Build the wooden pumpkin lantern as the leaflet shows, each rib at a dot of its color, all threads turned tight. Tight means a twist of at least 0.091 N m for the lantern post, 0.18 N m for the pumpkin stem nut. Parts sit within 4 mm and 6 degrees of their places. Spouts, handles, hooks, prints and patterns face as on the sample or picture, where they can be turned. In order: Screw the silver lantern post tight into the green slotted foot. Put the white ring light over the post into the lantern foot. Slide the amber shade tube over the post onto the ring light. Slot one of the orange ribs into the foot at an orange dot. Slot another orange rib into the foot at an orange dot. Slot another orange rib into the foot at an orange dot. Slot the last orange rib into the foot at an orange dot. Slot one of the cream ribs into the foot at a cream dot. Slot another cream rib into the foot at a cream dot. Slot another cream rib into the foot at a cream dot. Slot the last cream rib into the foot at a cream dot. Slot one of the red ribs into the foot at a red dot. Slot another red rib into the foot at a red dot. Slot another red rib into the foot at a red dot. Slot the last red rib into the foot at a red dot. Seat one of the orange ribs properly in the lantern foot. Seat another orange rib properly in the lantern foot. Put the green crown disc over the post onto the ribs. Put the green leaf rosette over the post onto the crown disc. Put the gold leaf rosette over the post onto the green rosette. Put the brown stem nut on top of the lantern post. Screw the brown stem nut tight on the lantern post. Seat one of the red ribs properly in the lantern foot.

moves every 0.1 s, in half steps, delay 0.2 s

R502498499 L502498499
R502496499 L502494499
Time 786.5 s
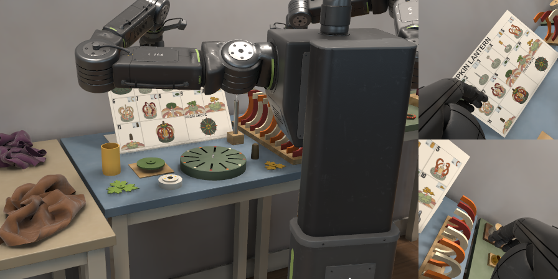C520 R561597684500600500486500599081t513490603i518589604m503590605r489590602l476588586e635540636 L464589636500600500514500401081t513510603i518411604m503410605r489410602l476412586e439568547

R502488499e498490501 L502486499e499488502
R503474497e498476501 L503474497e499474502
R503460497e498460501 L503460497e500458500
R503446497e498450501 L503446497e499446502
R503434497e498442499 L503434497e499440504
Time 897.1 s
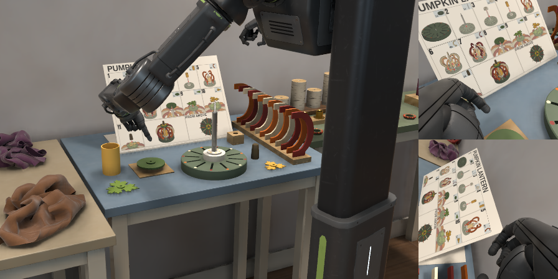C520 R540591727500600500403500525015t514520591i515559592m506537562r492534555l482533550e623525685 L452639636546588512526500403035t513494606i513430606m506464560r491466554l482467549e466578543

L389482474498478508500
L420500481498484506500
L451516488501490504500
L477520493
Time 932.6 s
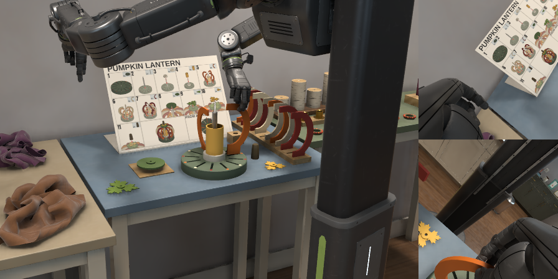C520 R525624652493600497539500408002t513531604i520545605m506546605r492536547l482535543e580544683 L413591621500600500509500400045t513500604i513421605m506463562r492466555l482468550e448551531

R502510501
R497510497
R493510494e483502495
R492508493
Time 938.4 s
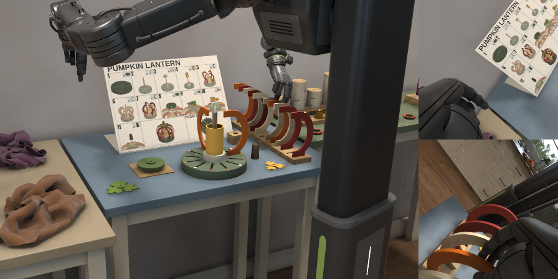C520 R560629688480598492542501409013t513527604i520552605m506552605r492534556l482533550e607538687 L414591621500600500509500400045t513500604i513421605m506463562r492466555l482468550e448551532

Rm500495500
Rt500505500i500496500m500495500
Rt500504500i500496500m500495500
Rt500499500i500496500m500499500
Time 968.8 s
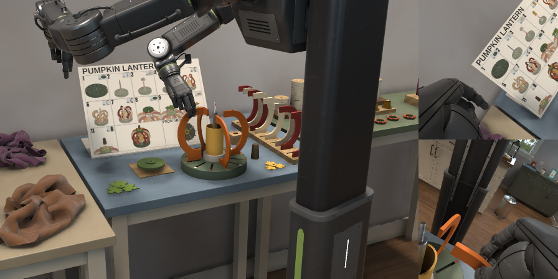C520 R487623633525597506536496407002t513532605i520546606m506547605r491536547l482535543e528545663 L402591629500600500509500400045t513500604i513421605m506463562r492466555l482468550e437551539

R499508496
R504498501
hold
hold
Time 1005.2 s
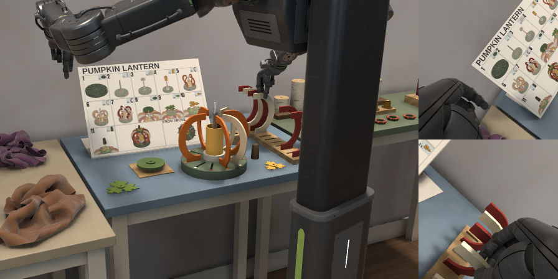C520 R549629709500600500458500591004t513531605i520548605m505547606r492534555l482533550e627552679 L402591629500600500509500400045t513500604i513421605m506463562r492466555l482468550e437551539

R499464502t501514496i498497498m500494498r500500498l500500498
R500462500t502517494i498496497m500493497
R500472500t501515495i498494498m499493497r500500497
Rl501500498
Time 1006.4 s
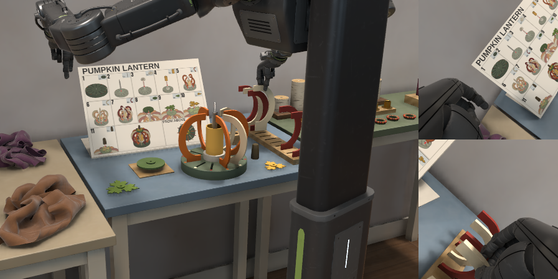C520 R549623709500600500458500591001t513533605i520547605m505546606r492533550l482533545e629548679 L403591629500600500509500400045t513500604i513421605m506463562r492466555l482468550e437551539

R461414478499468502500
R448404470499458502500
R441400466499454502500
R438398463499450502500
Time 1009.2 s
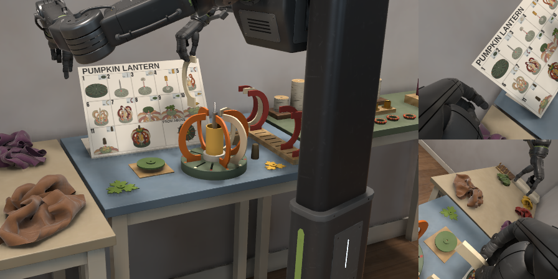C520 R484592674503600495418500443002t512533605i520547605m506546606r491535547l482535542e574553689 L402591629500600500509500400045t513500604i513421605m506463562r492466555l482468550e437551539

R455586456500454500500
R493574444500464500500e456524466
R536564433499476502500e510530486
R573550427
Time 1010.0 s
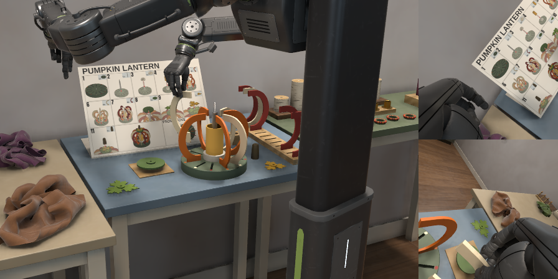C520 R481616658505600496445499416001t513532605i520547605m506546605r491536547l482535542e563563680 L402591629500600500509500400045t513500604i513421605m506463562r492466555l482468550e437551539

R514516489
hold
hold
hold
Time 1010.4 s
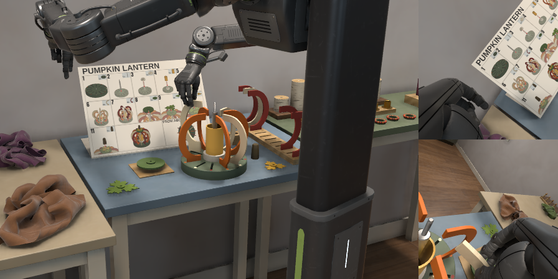C520 R488621653505600496445499416001t513532605i520547605m506546605r491536547l482535542e569566680 L402591629500600500509500400045t513500604i513421605m506463562r492466555l482468550e437551539

hold
hold
R507500510
R513500520
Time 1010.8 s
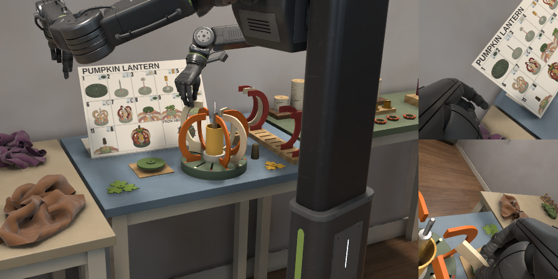C520 R488621653505600495445499416001t513532605i520547605m506546605r491536547l482535542e569566680 L402591629500600500509500400045t513500604i513421605m506463562r492466555l482468550e437551539

R513500520
R511498514
hold
hold
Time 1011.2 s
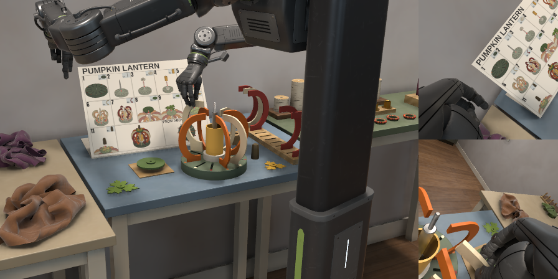C520 R489621656505600495445499416001t513532605i520547605m506546605r491536547l482535542e570566681 L402591629500600500509500400045t513500604i513421605m506463562r492466555l482468550e437551539

hold
R502500499
R502502499
R502506499
R502508499
R502508499
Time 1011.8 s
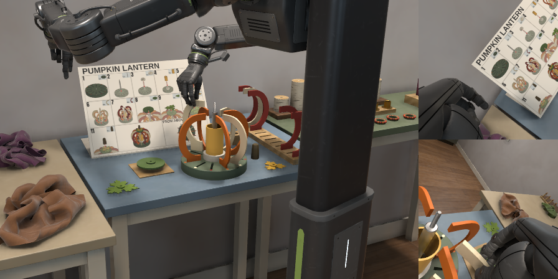C520 R489621656505600495445499416001t513532605i520547605m506546605r491536547l482535542e571566681 L402591629500600500509500400045t513500604i513421605m506463562r492466555l482468550e437551539

R500508500
R500508500
R498508501
R499508504
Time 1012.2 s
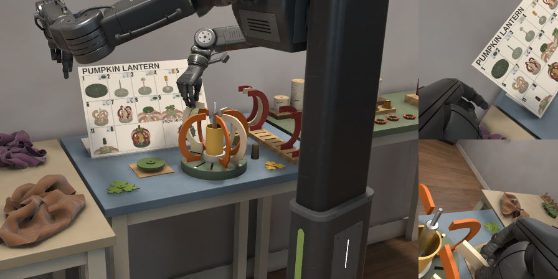C520 R489622656505600495445499416001t513532605i520547605m506546605r491536547l482535542e570566680 L402591629500600500509500400045t513500604i513421605m506463562r492466555l482468550e437551539

R502508501
R507508498
R510508493
R511508491
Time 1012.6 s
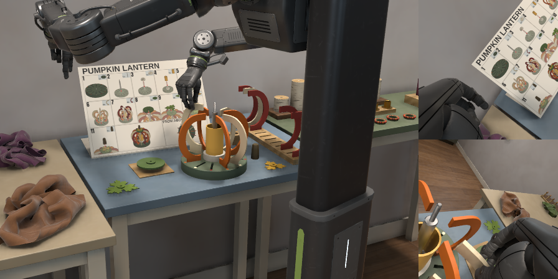C520 R489624656505600495445499416001t513532605i520547605m506546605r491536547l482535542e569567680 L402591629500600500509500400045t513500604i513421605m506463562r492466555l482468550e437551539

R511508491
R511508491
R511508491
R511508491
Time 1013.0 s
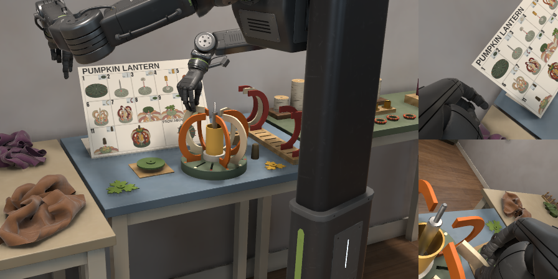C520 R490625655505600495445499416001t513532605i520547605m506546605r491536547l482535542e570567679 L402591629500600500509500400045t513500604i513421605m506463562r492466555l482468550e437551539

hold
R507502496
hold
hold
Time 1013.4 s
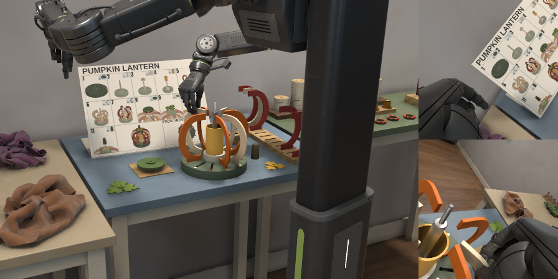C520 R491627654505600496445499416001t513532605i520547605m506546605r491536547l482535542e572568679 L402591629500600500509500400045t513500604i513421605m506463562r492466555l482468550e437551539

hold
Rt501509497i500497499m499495497
Rt500502500i500499500m500499500
Rt500499500i500501500m500501500
Rt500499500i500501500m500501500
Rt500498500i500502500m500502500
Rt500498500i500503500m500503500
Rt500493499i500507500m500506500r500500501l500500501
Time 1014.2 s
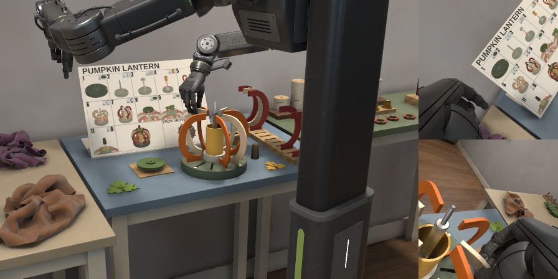C520 R491627654505600495445499416005t513530605i520548605m506547605r491536547l482535542e572568679 L402591629500600500509500400045t513500604i513421605m506463562r492466555l482468550e437551539

Rt500495499i500505500r500500503l500498504
Ri500503500r500499504l500499503
Rt500499500r500498506l501498505
hold
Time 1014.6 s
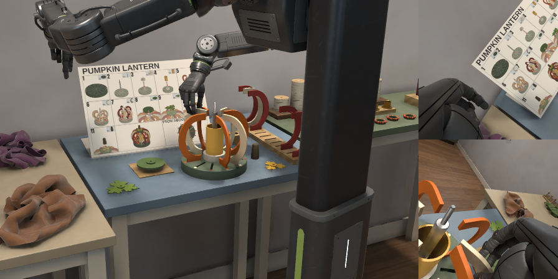C520 R491627654505600495445499416016t513525605i520554605m506553605r491536549l481534544e572568679 L402591629500600500509500400045t513500604i513421605m506463562r492466555l482468550e437551539

Rr500500503l500500502
Rr500500502l500500501
Rl500500501
R502492501
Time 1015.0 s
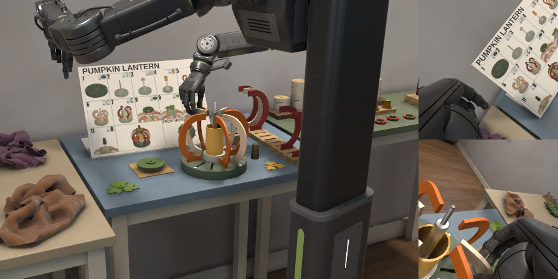C520 R491627654505600495445499416017t513524605i520554605m506553605r491535554l482533548e572568679 L402591629500600500509500400045t513500604i513421605m506463562r492466555l482468550e437551539

R504468501r500499501l501500501
R507448504502504501500t500503500i499498500m500499500
R515440515502512501500t501508498i499496499m499497499r500500499
R524442526504524501500t500501500i500499500m500499500r501500500e542470529
R533448539506534502500t500499500r500500501
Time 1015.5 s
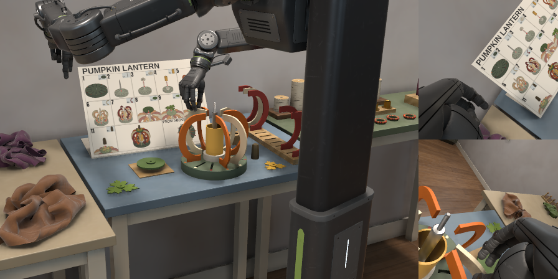C520 R491622654505600496445499417015t513526605i520553605m506553605r492534556l482533550e572567680 L402591629500600500509500400045t513500604i513421605m506463562r492466555l482468550e437551539

R540452547507542504500i500501500r500500501
R543454552509546505500
R546454555509550505500
R546452555509550505500
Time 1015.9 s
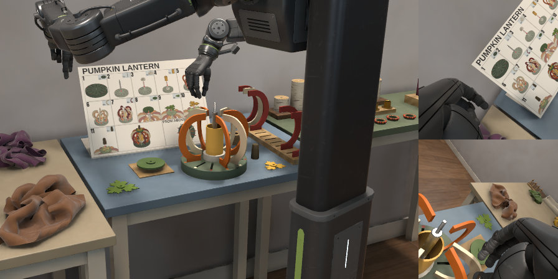C520 R496614660503600498431501428013t513527604i520552605m506552605r492534556l482533550e581563685 L402591629500600500509500400045t513500604i513421605m506463562r492466555l482468550e437551539

R546454555509550505500
R546454555509550505500
R545454555509550505500
R545454555509550505500
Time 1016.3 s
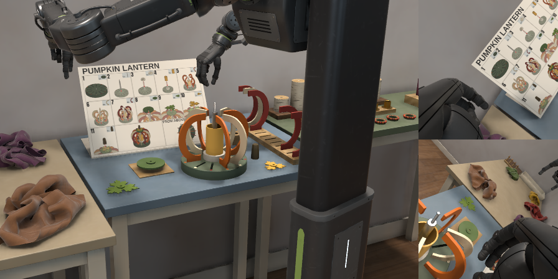C520 R502607669501600503414502449013t513526604i520552605m506552605r492534556l482533550e593558687 L402591629500600500509500400045t513500604i513421605m506463562r492466555l482468550e437551539

R544454556509550505500
R545454555509550505500
R545456555509550505500
R545462555510550503500
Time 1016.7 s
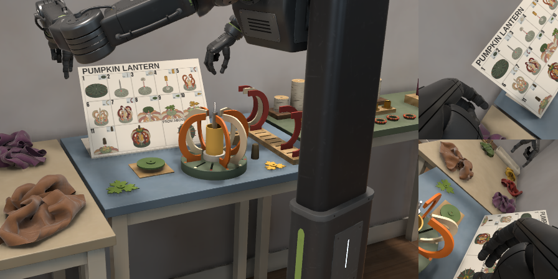C520 R509600678500600508403502475013t513526605i520552605m506552605r492534556l482533550e604554688 L402591629500600500509500400045t513500604i513421605m506463562r492466555l482468550e437551539

R545472555510550503500
R544486556510550501500
R544502556509550498500
R544518556509550496500
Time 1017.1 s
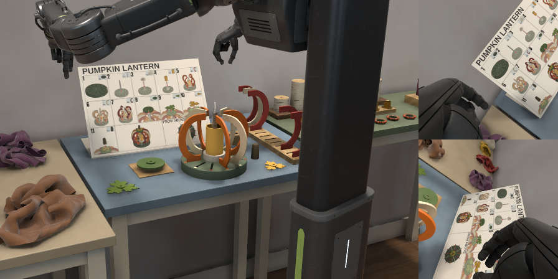C520 R516595687501599513400501502013t513526605i520552605m506552605r492534556l482533550e612550687 L402591629500600500509500400045t513500604i513421605m506463562r492466555l482468550e437551539

R542530556510550495500
R542540556510550495500
R542542556510550495500
R542544556508550494500
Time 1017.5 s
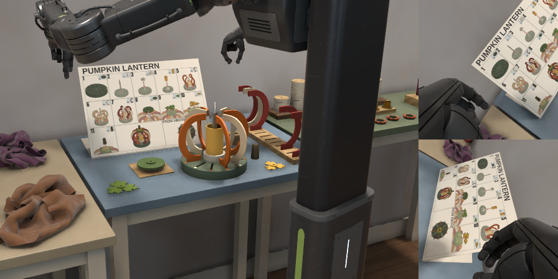C520 R522597696507598516404502529013t513526605i520552605m506552605r492534556l482533550e617549685 L402591629500600500509500400045t513500604i513421605m506463562r492466555l482468550e437551539

R542544556508550494500e497514495
R542544556510550493500
R544544556510550493500
R543546554510550493500
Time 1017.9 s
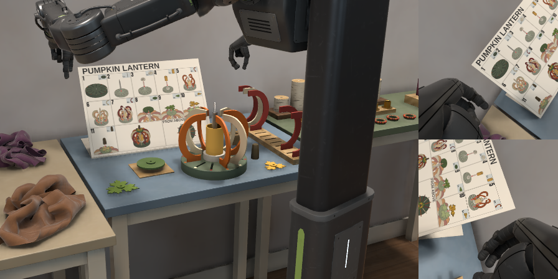C520 R529604705514597517415503553013t513526605i520552605m506552605r492534556l482533550e618551684 L403591629500600500509500400045t513500604i513421605m506463562r492466555l482468550e437551539

R542544556510550495500
R542544556508552494500
R543544554508550494500
R539540551508546494500
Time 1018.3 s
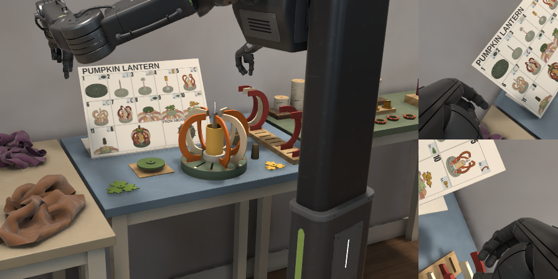C520 R535611714523596517433502574013t513526605i520552605m506552605r492534556l482533550e616555683 L402591629500600500509500400045t513500604i513421605m506463562r492466555l482468550e437551539

R535540544508540494500
R524542532506528495500
R515542519505518497500
R508530509
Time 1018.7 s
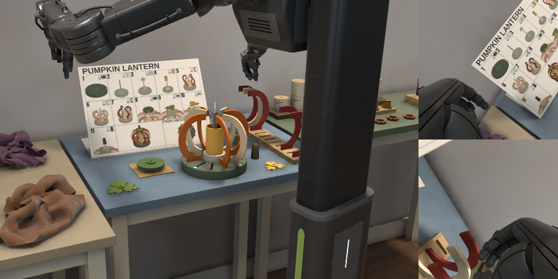C520 R541618722529595514453501588013t513526605i520552605m506552605r492534556l482533550e613558682 L402591629500600500509500400045t513500604i513421605m506463562r492466555l482468550e437551539

hold
hold
hold
hold
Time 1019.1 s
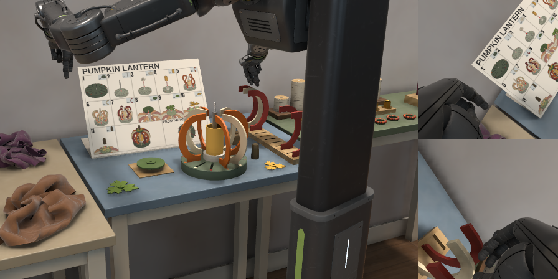C520 R543623724531594514458500591013t513526605i520552605m506552605r492534556l482533550e611561681 L402591629500600500509500400045t513500604i513421605m506463562r492466555l482468550e437551539

R501518498
R499534498500498500500
R499542498
R501538498
R501526498
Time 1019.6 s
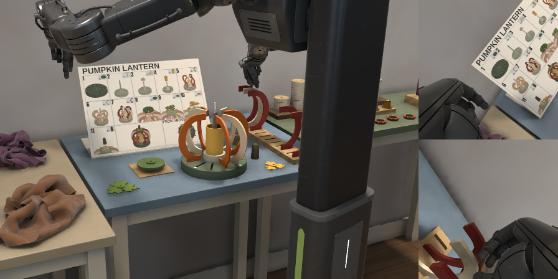C520 R542625724531594514458500591013t513526605i520552605m506552605r492534556l482533550e611562681 L402591629500600500509500400045t513500604i513421605m506463562r492466555l482468550e437551539

Re493502502
hold
Rt500503500i500498500m500497500
Rt500505500i500496500m500495500
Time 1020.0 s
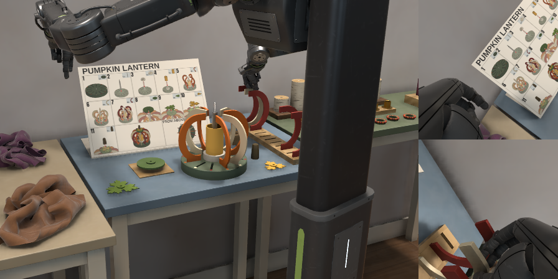C520 R542630724531594514457500590013t513526605i520552605m506552605r492534556l482533550e610564680 L402591629500600500509500400045t513500604i513421605m506463562r492466555l482468550e437551539

Rt500505500
Rt500505500i500496500m500495500
Rt500505500i500496500m500495500
Rt499500500i500496500m500499500
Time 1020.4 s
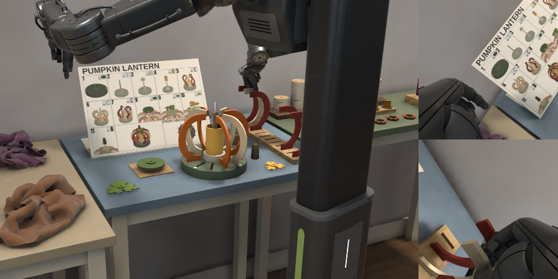C520 R542630724531594515457500590006t513530605i520549605m506548605r492534556l482533550e609564680 L402591629500600500509500400045t513500604i513421605m506463562r492466555l482468550e437551539

Rt500502499i500498500m499498499
Rt500507497m499497498r500500499
Rt501513496i499498499m499495498r500500497l500500498
Rt501515495i499496498m500493497
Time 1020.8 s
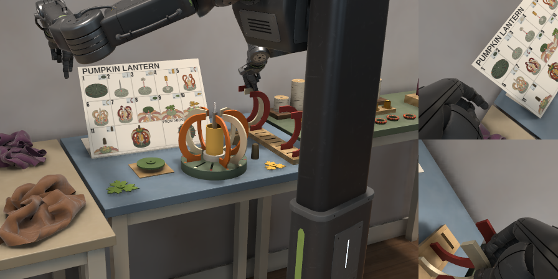C520 R542630724531594515457500590004t512530605i520546606m506546606r492534556l482533550e609564680 L402591629500600500509500400045t513500604i513421605m506463562r492466555l482468550e437551539

R502496499i499495498
R502484499t501512496r500500498l501500498
R502472501i499494498r500500498
R500462500r500500498l501500498
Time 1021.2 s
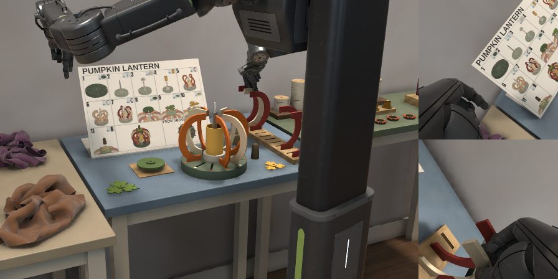C520 R542630724531594515457500590002t513533604i520547605m506546606r492534553l482533548e609564680 L402591629500600500509500400045t513500604i513421605m506463562r492466555l482468550e437551539

R500462500
R500472500r500500498l500500498
hold
hold
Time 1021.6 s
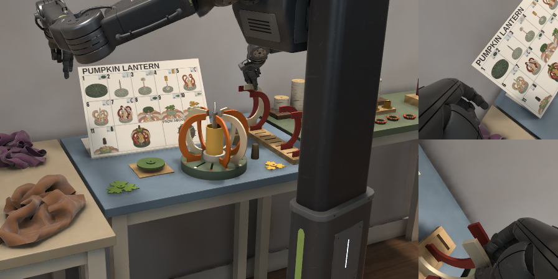C520 R542626724531594515457500590002t513532605i520547605m506546606r492534551l483533546e610562681 L402591629500600500509500400045t513500604i513421605m506463562r492466555l482468550e437551539

Rr500501498l500501499
hold
R502498499
R501494498
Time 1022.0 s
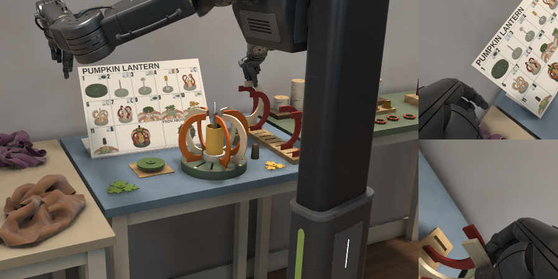C520 R542624724531594515457500590002t513532605i520547605m506546606r492534549l482534544e611562682 L402591629500600500509500400045t513500604i513421605m506463562r492466555l482468550e437551539

R497472497r499501499l500501499
R489446495
R480416490e493450531
R475394486e479396558
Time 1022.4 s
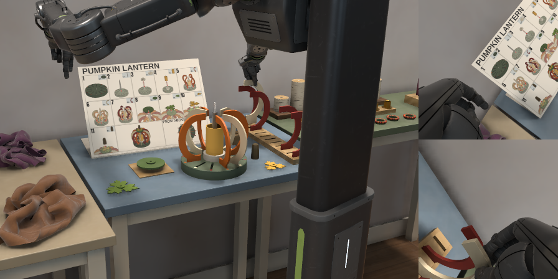C520 R542622724531594515457500590002t513532605i520547605m506546606r492535548l482535543e611561682 L402591629500600500509500400045t513500604i513421605m506463562r492466555l482468550e437551539

R473380486e471346573
R475370486e463318569
R479366488498500499500e463322550
R480368484498498499500e468344530
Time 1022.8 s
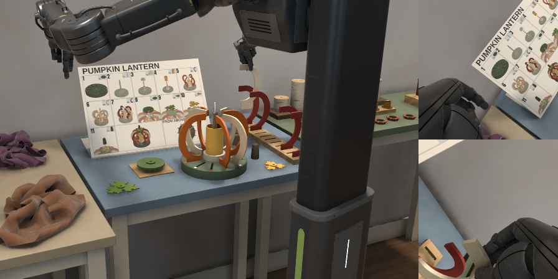C520 R537606723530594515456499590002t513532605i520547605m506546606r491535548l482535543e609549689 L403591629500600500509500400045t513500604i513421605m506463562r492466555l482468550e437551539

R479388479499490498500e477378514 Le501502504
R475422472499478498500e484414506
R470454466498466499500e491442502
R467478461498456499500
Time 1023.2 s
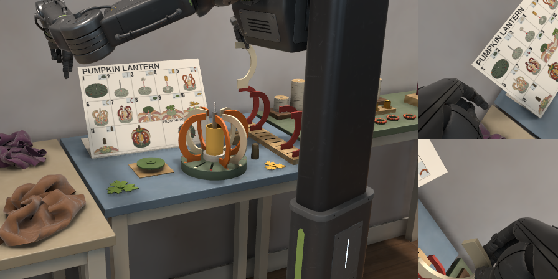C520 R533589721530594516455499589002t513532605i520547605m506546606r491535547l482535543e604524695 L402591629500600500509500400045t513500604i513421605m506463562r492466555l482468550e437551539

R466490459498452499500
R467496457498448499500
R467496457499448502500
R467496457499448502500
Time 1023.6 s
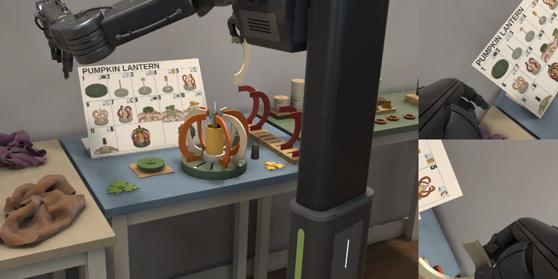C520 R527583715526594522435501576002t513532605i520547605m506546606r491535547l482535543e603517695 L402591629500600500509500400045t513500604i513421605m506463562r492466555l482468550e437551539

R467496457499448502500
R465498456498448501500
R467498457498448501500
R467498457499448502500
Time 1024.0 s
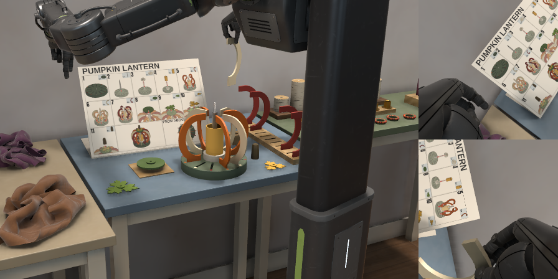C520 R521583708519594528416501555002t513532605i520547605m506546606r491535547l482535543e604517695 L403591629500600500509500400045t513500604i513421605m506463562r492466555l482468550e437551539

R469498456499448502500
R469496456499446502500
R474496455498446501500t502512496r500501499
R476496453498448501500
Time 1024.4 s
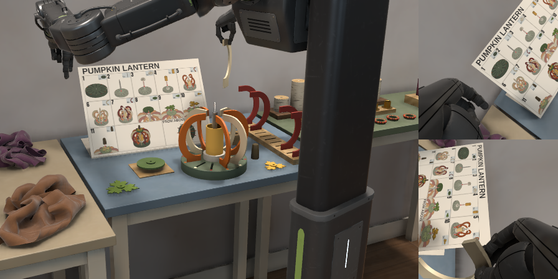C520 R516583703511594531405501533002t513532605i520547605m506546606r491535547l482535543e604517695 L402591629500600500509500400045t513500604i513421605m506463562r492466555l482468550e437551539

R478498454499448502500
R478498454499448502500
R478496454500448500500e485480502
R478496454498448499500e480476503
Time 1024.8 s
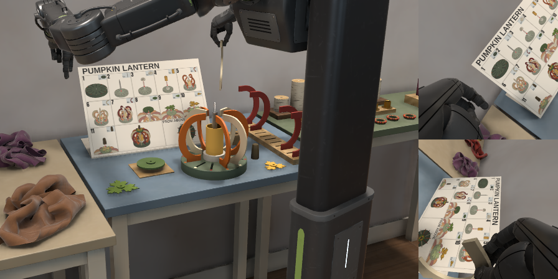C520 R511583695501595532400501501002t513532605i520547605m506546606r491536547l482535543e604517695 L402591629500600500509500400045t513500604i513421605m506463562r492466555l482468550e437551539

R478496454498448499500e472474502
R478496454498448499500e472470502
R478496454498448501500e464472502
R480498453499448502500e462478502
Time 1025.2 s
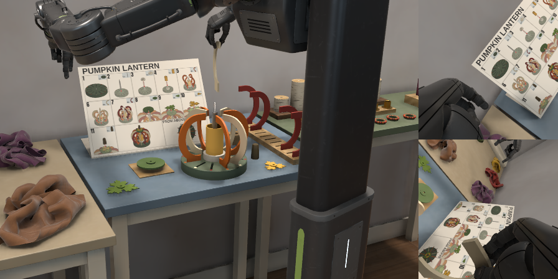C520 R507582688492595531404501473002t513532605i520547605m506546606r491536547l482535543e601514695 L402591629500600500509500400045t513500604i513421605m506463562r492466555l482468550e437551539

R480498455499448502500e466486503
R480498453500448500500e468494503
R482496453498448499500
R483496451498448499500
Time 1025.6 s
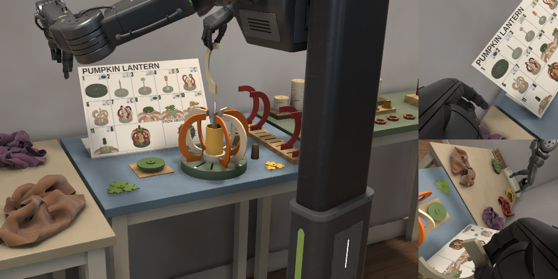C520 R503582680484595527415501447002t513532605i520547605m506546606r491536547l482535543e597510695 L402591629500600500509500400045t513500604i513421605m506463562r492466555l482468550e437551539

R488496457498456501500
R494498471499470502500
hold
hold
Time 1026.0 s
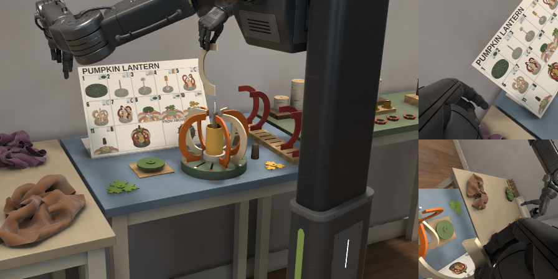C520 R500582674478595521432500427002t513532605i520547605m506546606r491536547l482535543e592511696 L402591629500600500509500400045t513500604i513421605m506463562r492466555l482468550e437551539

R503500497500498500500
R502500499
hold
hold
R498498485500484500500
